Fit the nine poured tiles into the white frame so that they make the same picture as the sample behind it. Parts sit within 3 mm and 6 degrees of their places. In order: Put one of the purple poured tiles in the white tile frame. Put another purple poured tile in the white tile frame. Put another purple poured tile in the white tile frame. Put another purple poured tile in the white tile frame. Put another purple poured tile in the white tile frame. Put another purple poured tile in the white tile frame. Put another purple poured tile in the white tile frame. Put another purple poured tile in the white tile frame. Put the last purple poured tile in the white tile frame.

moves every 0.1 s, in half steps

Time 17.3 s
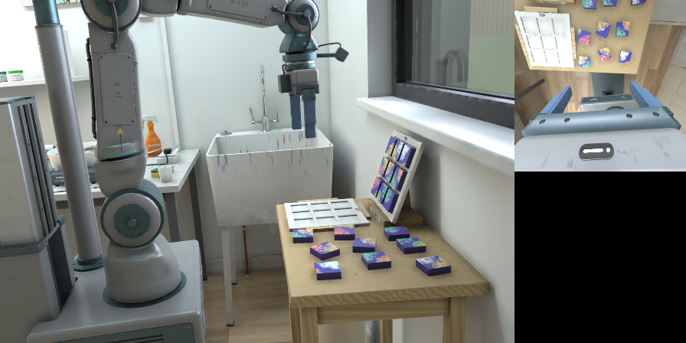C515 R525540484500600500515500401110e442471456

R500500500500500500460
R505508496500494500460
R512520493500484500462
R528542484500466500500
R543568474500446500500
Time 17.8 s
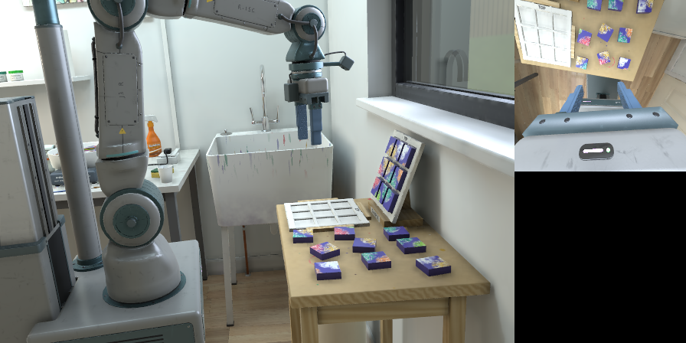C515 R527544482500600500528500404064e445471456

R556586467500432500500
R560592463500426500500
R562594462499422498500
R564596461499422498500
R562596462499422498500
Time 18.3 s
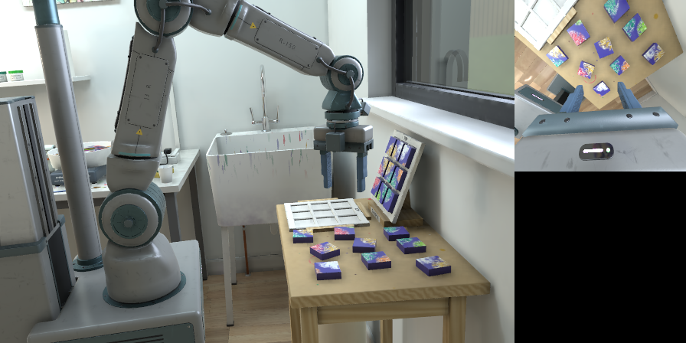C515 R543569473500600500582500443064e464474458

R563596464500422500500
R559588465500426500500
R554580468499434498500
R540560475499450498500
R526538485499466498500
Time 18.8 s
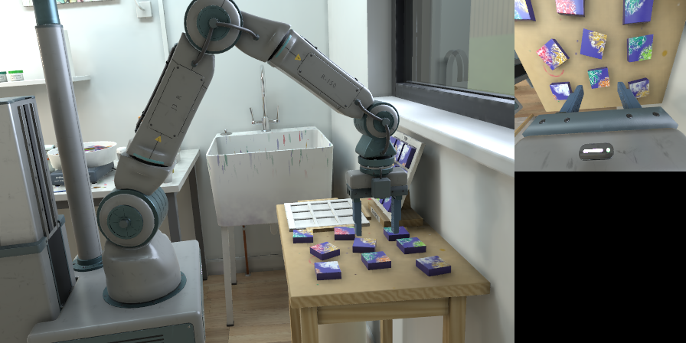C515 R558592464499600500600501504064e485483455

R514520492501482497500
hold
R500500500500500500500
hold
hold
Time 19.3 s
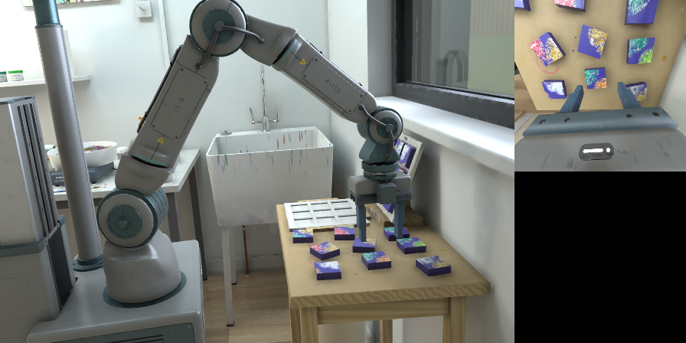C515 R559594464500600500600500509064e488484454

R496506500
R490518502
R488532503
R488542503
R492542501
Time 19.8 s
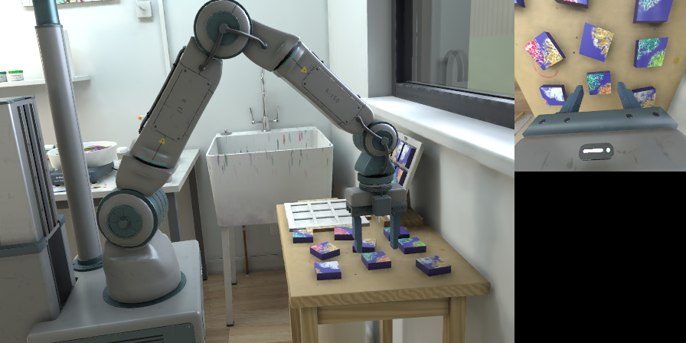C515 R557601464500600500600500509064e489485454

R496534501
R500522500
R500512500
hold
R500500500
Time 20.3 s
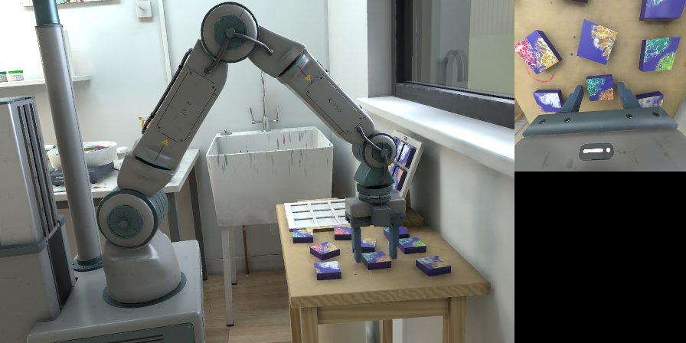C515 R557605464500600500600500509064e492487454

R500500500500500500478
hold
hold
hold
R500496500
R500480500
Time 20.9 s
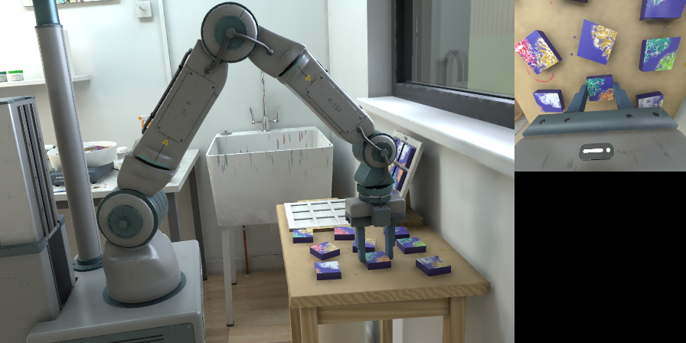C515 R557605464500600500600500509047e492487454

R499464503
R495462515
R493468535
R483478565500502500500
R476484590
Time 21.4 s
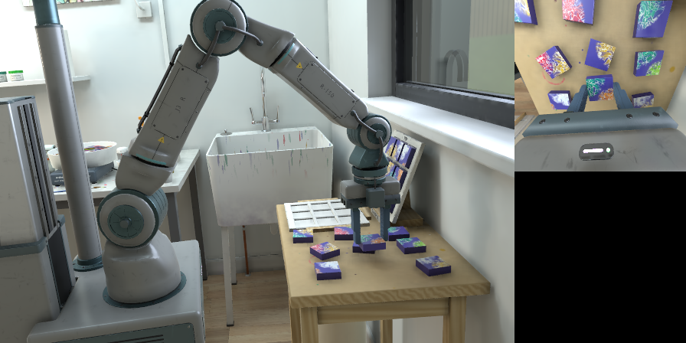C515 R555597472500600500600500508047e487484457

R471490604500502500500
R471496609500504500500
R471500611501504502500
R471502611501504502500
R471504611500504500500
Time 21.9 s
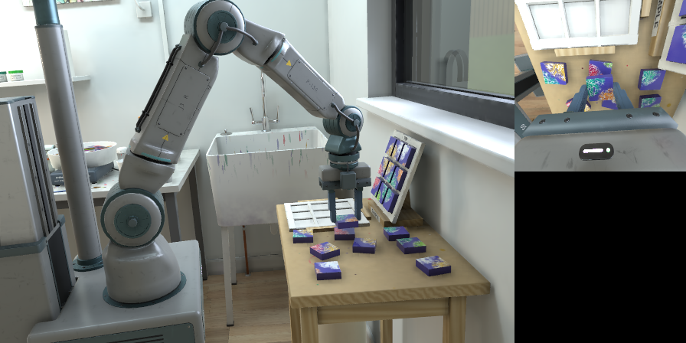C515 R547596501500600500600501505047e485484468

R471504609
R473504599502502499500
R477504583502504499500
R485504558
R491502536
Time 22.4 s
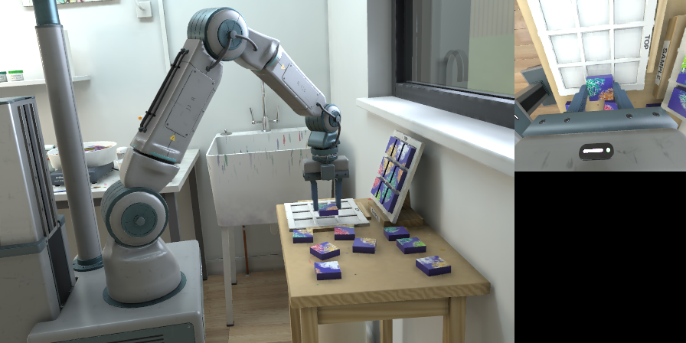C515 R540597524500600500600500503047e485486479

hold
R499500503
hold
hold
R502510499
R504522499
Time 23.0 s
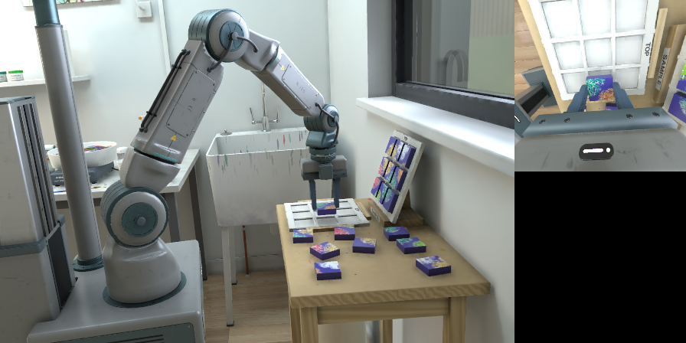C515 R540598526500600500600500503047e485487480

R504528499
R502526499
R500520500
R500514500
R500508500
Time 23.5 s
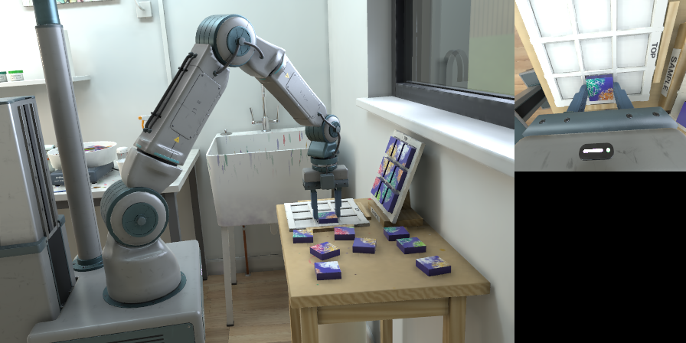C515 R540604526500600500600500503047e488489481

R499504498500502500510
hold
R500502500
hold
R500496500
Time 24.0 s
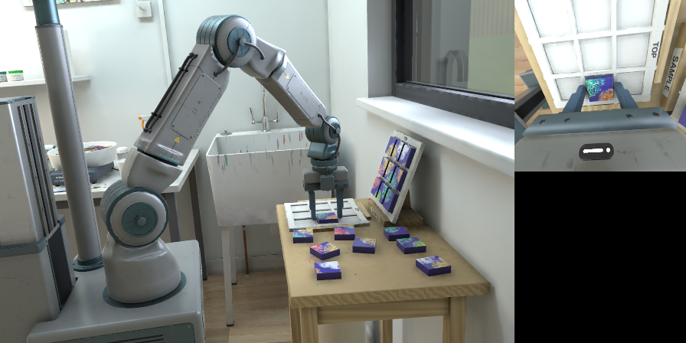C515 R540604526500600500600500502057e489489481

R499484498
R499470496500498500500
R497468482500494500500
R493478462500488500507
R488486427500480500500
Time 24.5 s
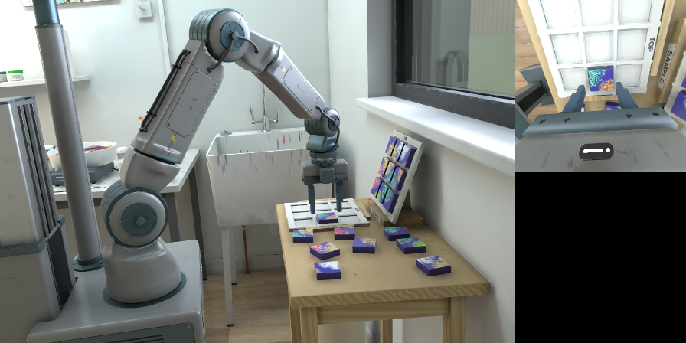C515 R539599522500600500600500506059e485486477

R481492395500470500500
R478498375498464501500
R475504370498462501500
R477508380500466500500
R481508395500470500500
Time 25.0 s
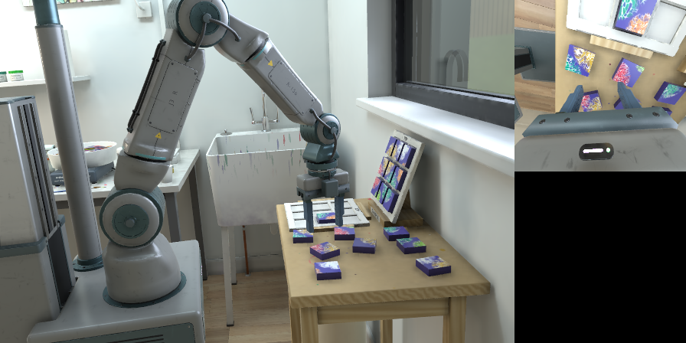C515 R535598494500600500594500534064e477479462

R488508427498478501500
R493506455498486501500
R496502480
hold
R500500500
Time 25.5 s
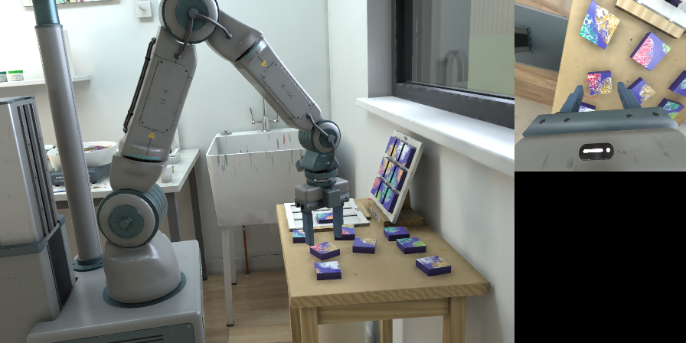C515 R532600480500600500588500547064e475478458

hold
R500502500
R500510500
R500518500501498502500
R500524500
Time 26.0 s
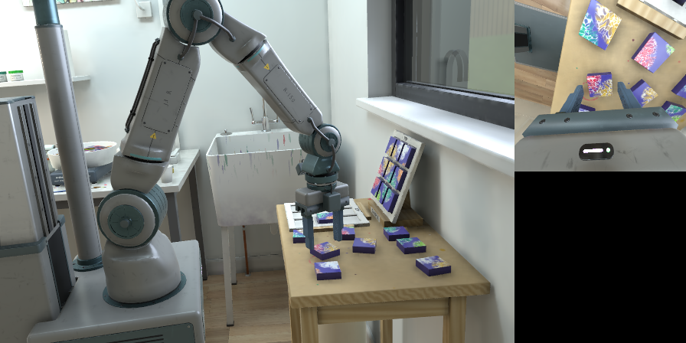C515 R532602480499600500588501547064e476479458

R500522500500500500500
R498516501
R500508500500500500478
hold
hold
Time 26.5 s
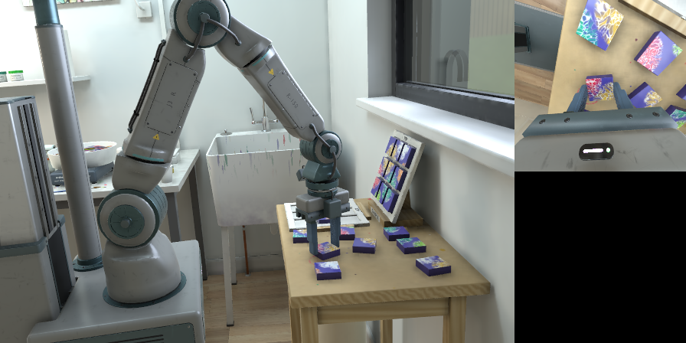C515 R532605480500600500588501547047e479480458

hold
R500496500
R500480500
R499464503
R500462517500504500500
R503470540500508500500
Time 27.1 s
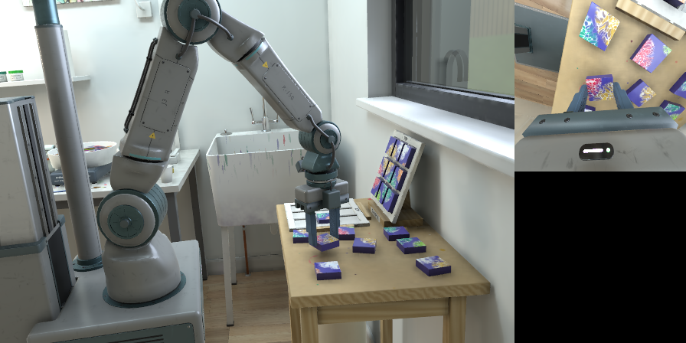C515 R532599481500600500589500546047e475478458

R508478574500512500500
R512484605500518500500
R512490627500522500500
R513496635500522500500
R513498635502524499500
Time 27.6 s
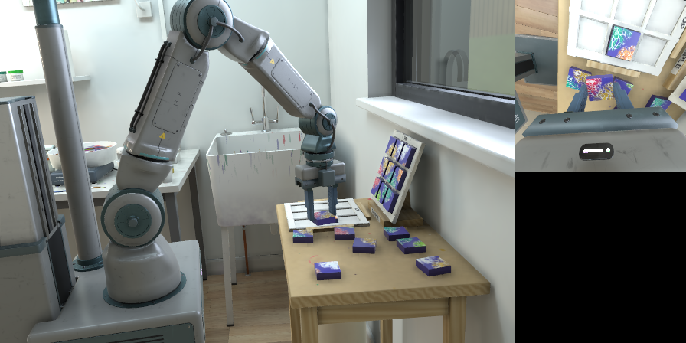C515 R535595509500600499595501531047e480481469

R514502637502524499500e531532572
R513504635502524499500
R513506633500524500500
R514508620500522500500
R511508603502518499500
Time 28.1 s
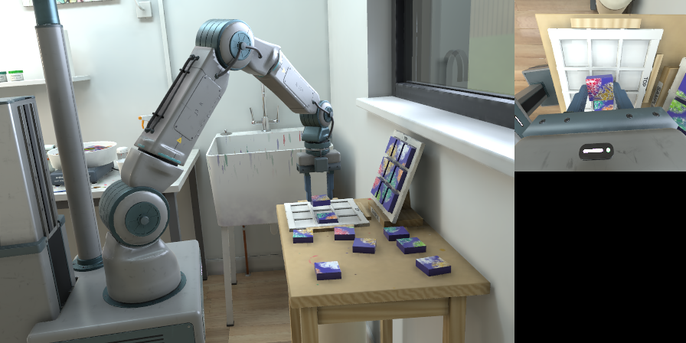C515 R538597544499600499600501510047e488492488

R508506574502512499500
R505504543502508499500
R503502518
hold
hold
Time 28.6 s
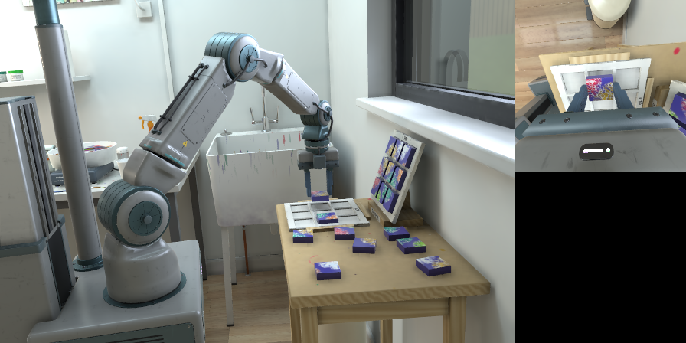C515 R539598555500600500600500503047e490497495

hold
R500510500
R502520499
R502526499
R502524499
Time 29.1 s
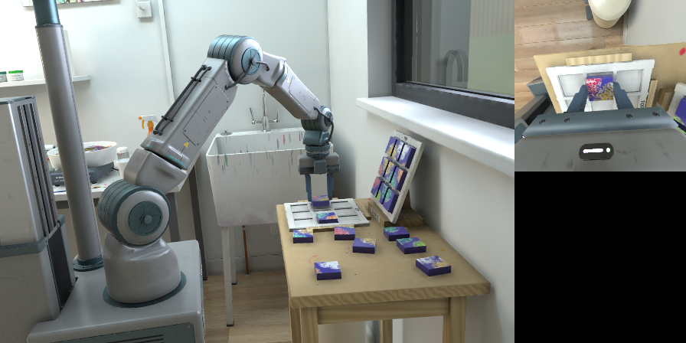C515 R539602555500600500600500503047e491499496

R500518500
R500512500
R499506498
R499504498499502498510
hold
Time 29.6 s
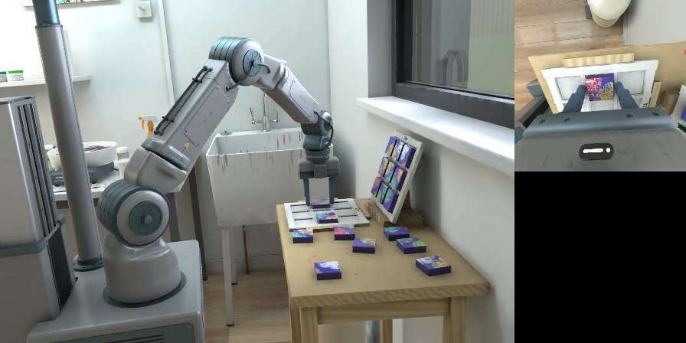C515 R539605555500600500600500502057e492499497

R500502500500500500500
hold
R500496500
R500482500
R499468498
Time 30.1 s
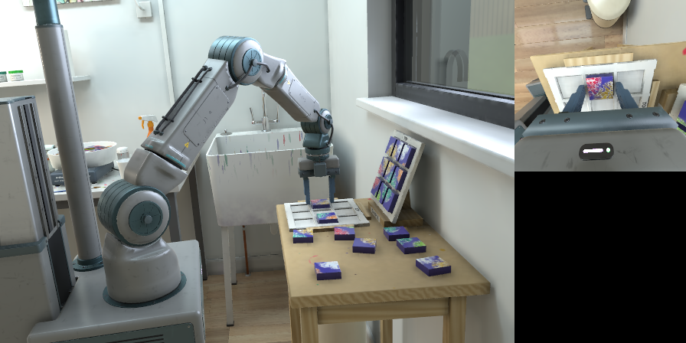C515 R539602555500600500600500502057e492499497

R496468484
R488478466500502500507
R478486435500504500500
R470490409500506500500
R463492392500508500500
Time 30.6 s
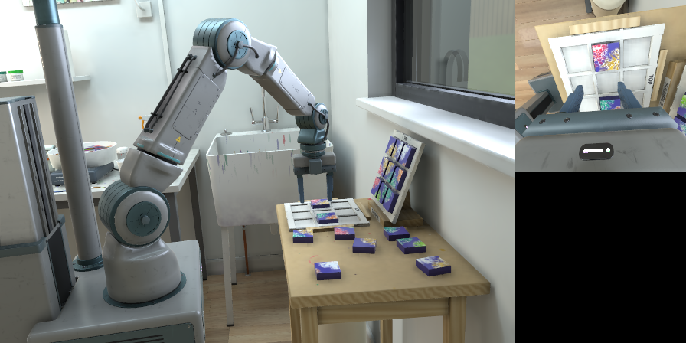C515 R535598542500600500600500500064e486490488

R460498385500508500500
R459502383498508501500
R460506385498508501500
R464508396500506500500
R470508411500506500500
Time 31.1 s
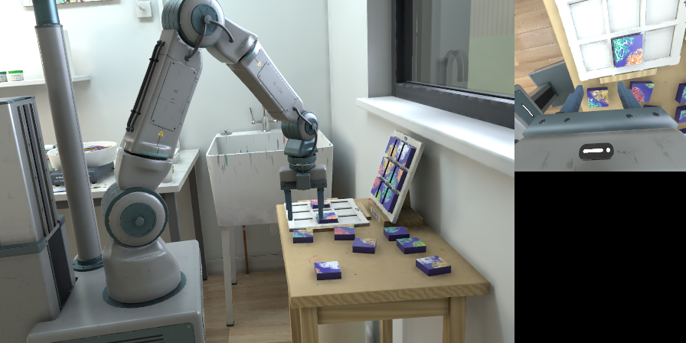C515 R525599510501600500600499492064e474479472

R478508435
R487506462499502503500
R493502483
R498500494
hold
hold
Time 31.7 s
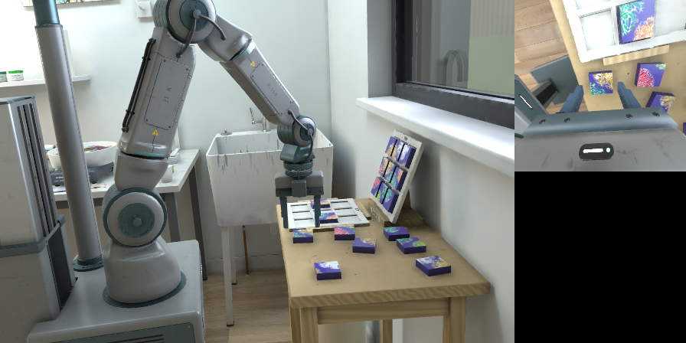C515 R522600502500600500600500491064e471477468

R502510499
R504520499
R504524499
R502522499
R500516500499498498500
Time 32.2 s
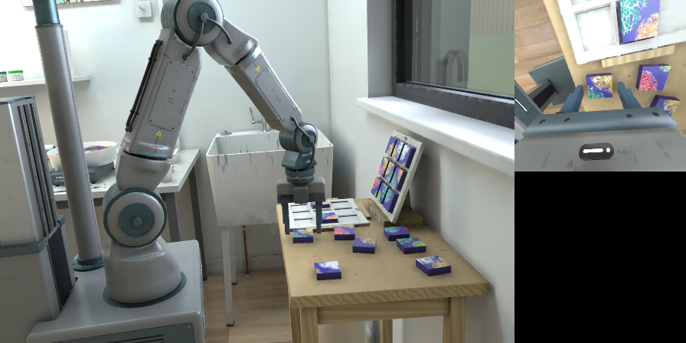C515 R523604502500600500600500491064e475479469

R500508500499498498478
R500502500500500500500
hold
hold
R500498500
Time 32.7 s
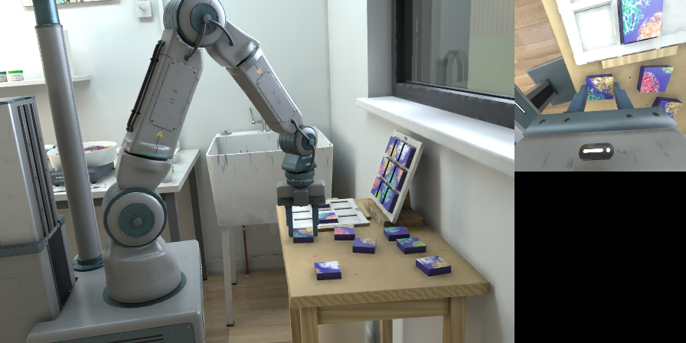C515 R523605502500600499600500491047e475479470

R500482500
R501464502
R506462515
R515470533500498500500
R529480562500494500500
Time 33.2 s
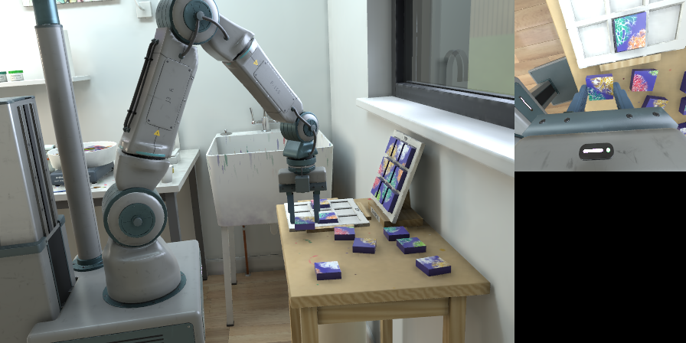C515 R525598507500600499600500492047e472478469

R540486588500492500500
R548494603500490500500
R552502606500490500500
R547506600502492499500
R541508585502492499500
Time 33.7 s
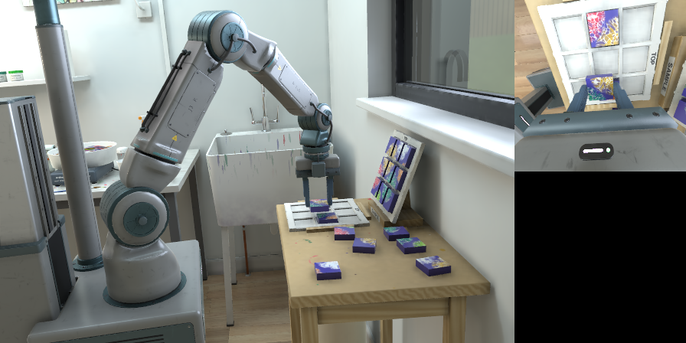C515 R537597534500600499600500501047e485487481

R528506560
R517504536
R507502517502498499500
hold
R501500497500500500500
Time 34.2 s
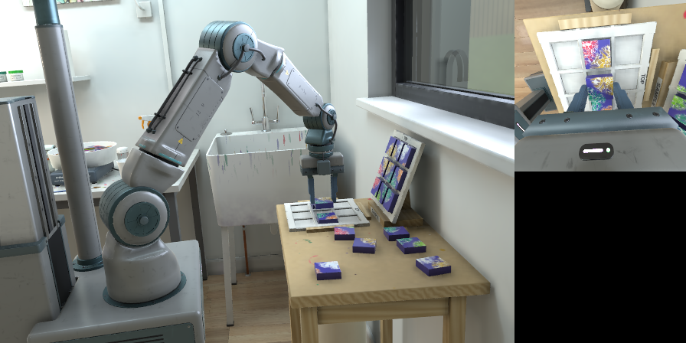C515 R540598541500600500600500503047e489492487

hold
R500500500
R498510501
R497518499
R499522498e500506511
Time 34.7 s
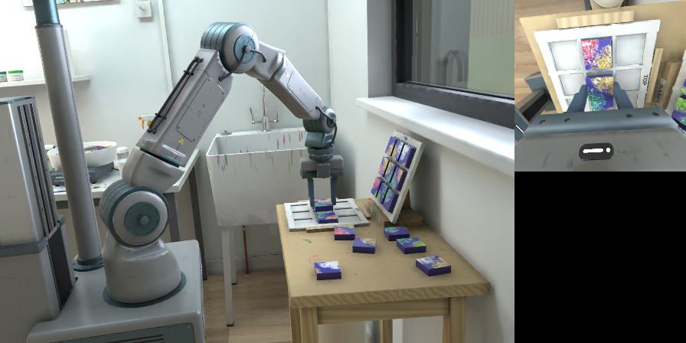C515 R540601540500600500600500503047e490492487

R499520498e501506513
R500516500e503506507
R500512500499500498500e503504503
hold
R500502500500500500510
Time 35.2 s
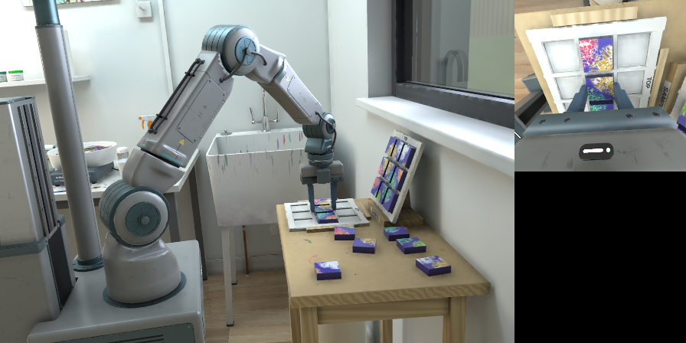C515 R540604540501600499600499503047e490494489

hold
hold
hold
R499498498
R499484498
R499470496500502500500
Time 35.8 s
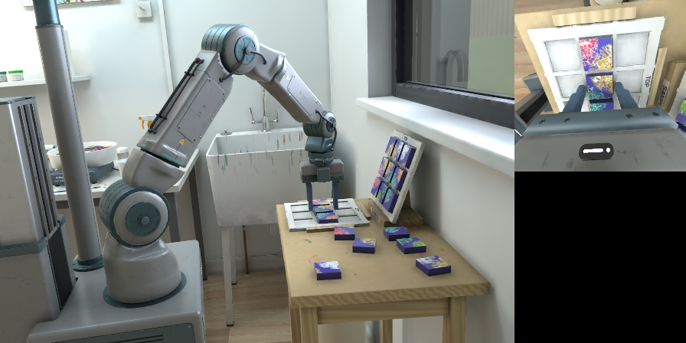C515 R540602540500600499600500503057e490493488

R497470486500510500500
R495478465500520500507
R491486430500536500500
R490488400500552500500
R487494382500564500500
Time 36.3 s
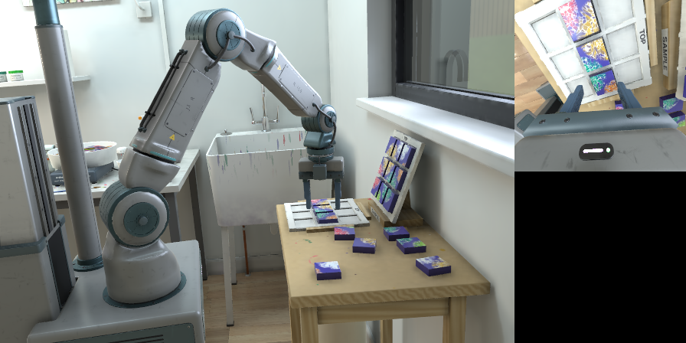C515 R538597523500600499596500471064e484486481

R485498377500568500500
R485498372500568500500
R485498372500568500500
R486500374500570500500
R484502375500570500500
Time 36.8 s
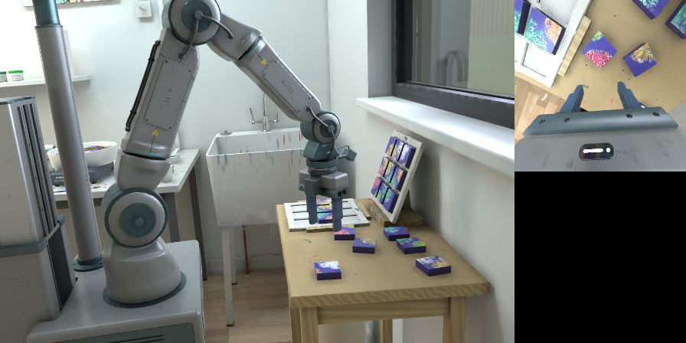C515 R535597493501600500564500423064e474479469

R483504373500568500500
R484506375498566501500
R487508387498560501500
R489508403500552500500
R494506431500538500500
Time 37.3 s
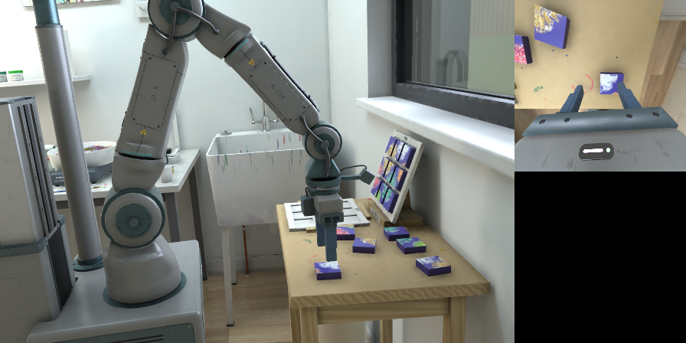C515 R531599460500600500507500400064e470476461

R494504457500524500500
R497504482
hold
R502500499498500501500
hold
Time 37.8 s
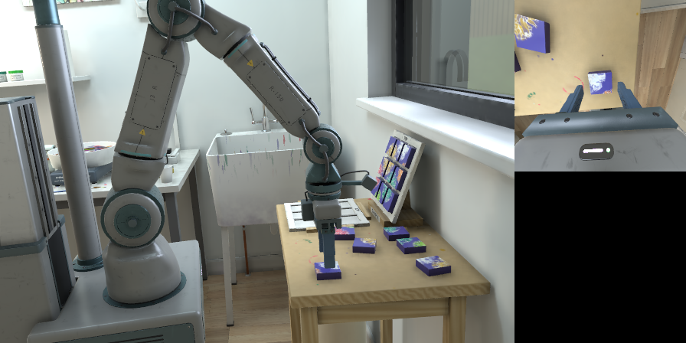C515 R531599456500600500500500400064e470476459

hold
R500510500
R500520500
R500526500
R500524500
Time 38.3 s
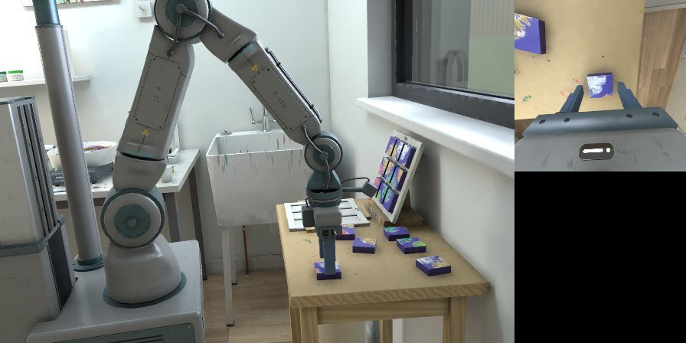C515 R531603456500600499501499400064e473477460

R500516500
R500508500502498499478
hold
R500500500500500500500
hold
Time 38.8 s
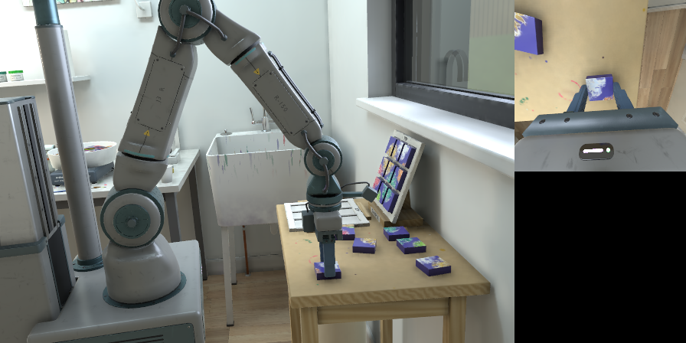C515 R531605456500600500501500400047e475478460

R500498500
R500482500
R501466502
R504462516
R512468536
